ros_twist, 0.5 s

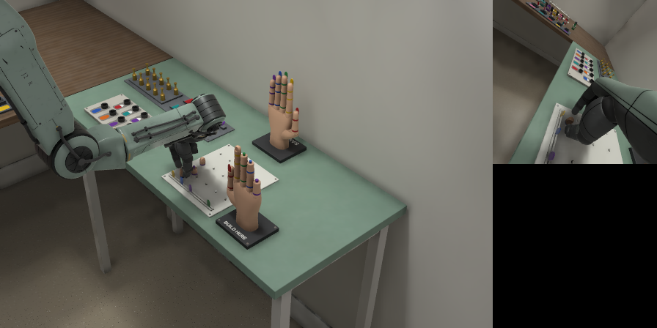R 474 238 30, 0 0 -100, -8 100 0, 13, tips 20 33 149, 21 79 150, 8 52 89, -13 48 79. Base. Camera 74 -1067 1066, 32 73 -60, 91 -41 0

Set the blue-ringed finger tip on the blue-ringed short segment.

twist: {linear: {x: -0.001, y: -0.002, z: -0.018}, angular: {x: 0.00, y: 0.00, z: 0.00}}
gripper: {position: 0.012}
thumb: {thumb_x: 0.000, thumb_y: 0.004, thumb_z: 0.000}
index: {index_x: 0.000, index_y: 0.000, index_z: 0.000}
middle: {middle_x: 0.000, middle_y: 0.000, middle_z: 0.000}
ring: {ring_x: 0.000, ring_y: 0.000, ring_z: 0.000}
cmd_vel: {linear: {x: 0.000, y: 0.000}, angular: {z: 0.000}}
